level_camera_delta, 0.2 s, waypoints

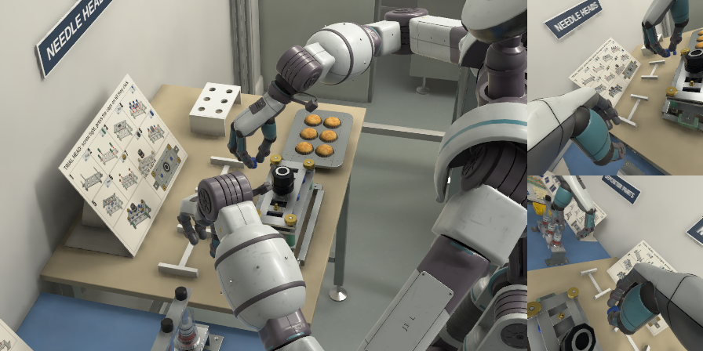R -53 1137 1438, -3 100 1, -96 -2 -28, 7, tips 21 44 152, 34 70 154, 8 72 154. L -153 1145 1157, 0 100 0, 64 0 -77, 38, tips 21 -29 153, 34 -87 154, 9 -87 154. Base. Camera 1349, -2 64 77, 100 3 0

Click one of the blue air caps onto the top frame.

R532500453500489499493t502512496i498494498m500494498 L500500500500500500499t500500500i499500500m500500500 B500500500
